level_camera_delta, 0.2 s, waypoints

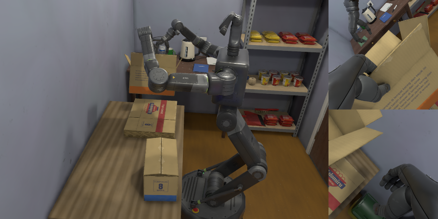R 2 633 1865, 1 100 -1, -99 0 -17, 40, tips 15 19 124, 21 74 125, 4 74 125, -12 75 122, -27 77 109. L -49 577 1540, 0 100 -1, -27 -1 -96, 0, tips 17 -41 123, 22 -54 127, 5 -51 123, -12 -46 121, -27 -49 110. Base. Camera 1042, 1 51 86, 100 -3 0

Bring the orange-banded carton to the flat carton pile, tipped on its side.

R497496487502500500499t500500500i500500500r500500500l500499500 L497499486502500500500t502465480i496530484m500508496r502506497l500500500 B499501501
